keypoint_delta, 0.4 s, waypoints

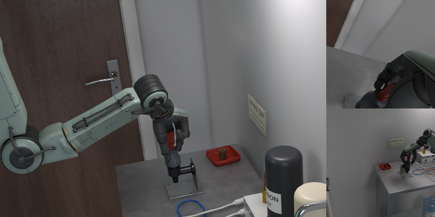R -62 684 1313, 1 100 0, 34 0 94, 39, tips 20 27 149, 31 85 150, 8 85 150, -13 48 79. Camera 821, -5 39 92, 99 12 0

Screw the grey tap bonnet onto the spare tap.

R502501501530500508464500491t500505500i500495500m500494500r500500500
